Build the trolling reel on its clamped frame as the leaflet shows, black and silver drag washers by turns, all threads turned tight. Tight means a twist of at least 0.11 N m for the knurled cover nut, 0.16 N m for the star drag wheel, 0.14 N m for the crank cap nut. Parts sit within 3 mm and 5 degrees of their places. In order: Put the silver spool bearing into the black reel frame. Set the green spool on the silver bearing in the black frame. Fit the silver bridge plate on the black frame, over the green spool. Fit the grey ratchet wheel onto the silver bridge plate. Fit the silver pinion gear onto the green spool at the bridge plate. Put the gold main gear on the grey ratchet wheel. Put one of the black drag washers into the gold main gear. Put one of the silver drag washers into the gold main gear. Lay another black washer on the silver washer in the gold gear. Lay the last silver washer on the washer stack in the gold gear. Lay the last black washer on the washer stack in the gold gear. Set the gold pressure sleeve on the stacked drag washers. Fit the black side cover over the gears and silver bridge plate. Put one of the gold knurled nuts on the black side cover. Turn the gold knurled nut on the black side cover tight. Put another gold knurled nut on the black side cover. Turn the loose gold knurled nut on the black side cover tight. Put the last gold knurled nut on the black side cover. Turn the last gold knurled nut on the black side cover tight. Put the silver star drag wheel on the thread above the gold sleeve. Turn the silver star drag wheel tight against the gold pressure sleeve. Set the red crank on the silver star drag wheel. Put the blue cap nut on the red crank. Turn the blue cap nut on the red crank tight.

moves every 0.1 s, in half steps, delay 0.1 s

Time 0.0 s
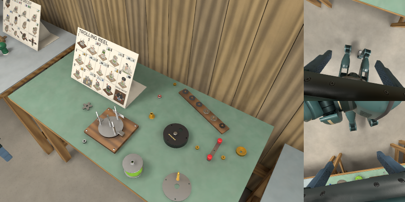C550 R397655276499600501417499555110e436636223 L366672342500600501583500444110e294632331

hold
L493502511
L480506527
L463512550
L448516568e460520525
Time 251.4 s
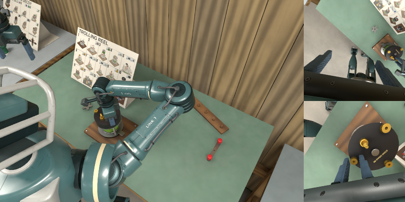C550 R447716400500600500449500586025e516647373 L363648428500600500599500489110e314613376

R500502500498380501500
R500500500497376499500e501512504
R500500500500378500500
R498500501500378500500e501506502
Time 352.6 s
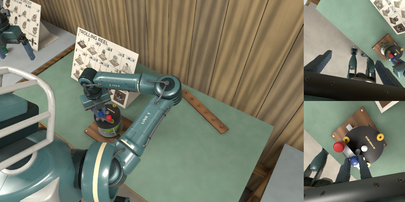C550 R436709404500600500596500529022e506647381 L363648428500600500599500489110e314613376

R501500502500624500500
R501500502501622497500e495480498
R502500499499614498500
R500500500500572500500
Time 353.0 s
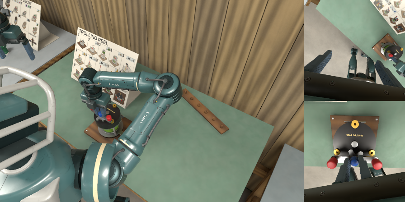C550 R436709404500600500584500446021e506643380 L363648428500600500599500489110e314613376

R500500500500528500500
hold
hold
R500500500500500500511
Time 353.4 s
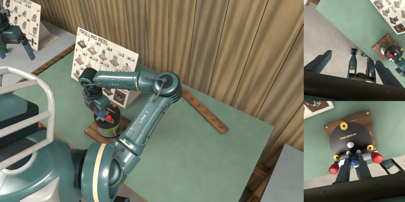C550 R436709404500600500577500436021e506643380 L363648428500600500599500489110e314613376

hold
hold
hold
R500496500
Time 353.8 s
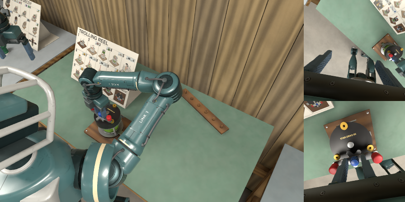C550 R436709404500600500577500436032e506643380 L363648428500600500599500489110e314613376

R499472498
R502446493
R515426471e516460467
R528416447
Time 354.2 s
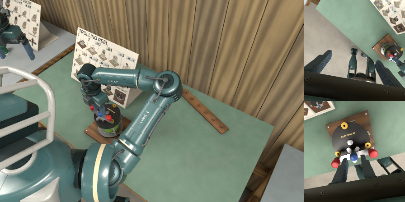C550 R437699402500600500577500436032e507638377 L363648428500600500599500489110e314613376

R535420432
R535434432499500498500
R529450445
R517468464
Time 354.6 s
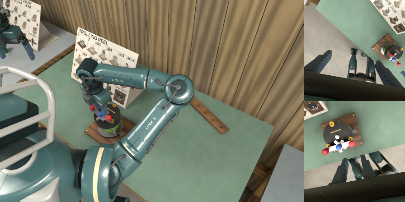C550 R444684389500600501577500436032e515633366 L363648428500600500599500489110e314613376

R508484482
R502494495
hold
hold
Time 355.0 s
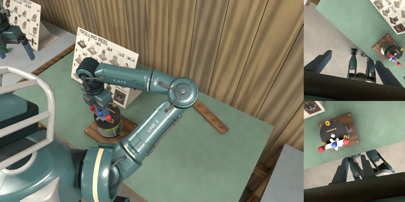C550 R445682386500600500577500436032e516632364 L363648428500600500599500489110e314613376

hold
hold
hold
hold
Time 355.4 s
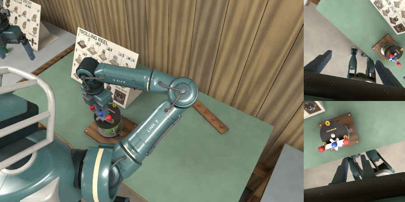C550 R445682386500600500577500436032e516632364 L363648428500600500599500489110e314613376

hold
hold
hold
hold
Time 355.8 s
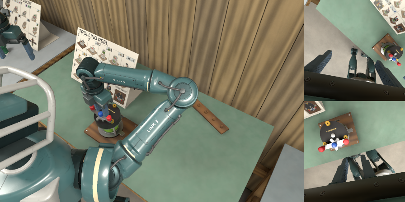C550 R445682386500600500577500436032e516632364 L363648428500600500599500489110e314613376

done
